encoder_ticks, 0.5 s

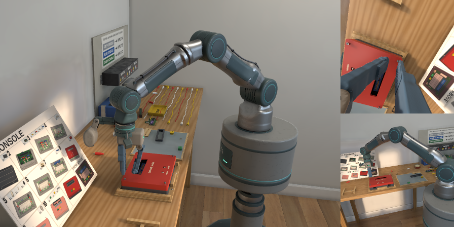R joints -27 52 65 0 62 134, 653 319 79, 0 0 -100, 96 -28 0, 22. Torso joints 130. Base. Camera 745 1328 660, -22 -91 -35, -98 22 4
1739,2639,2791,2047,2758,3568,22,130,0,0,2048

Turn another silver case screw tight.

1708,2597,2863,2046,2728,3350,22,130,0,0,2048
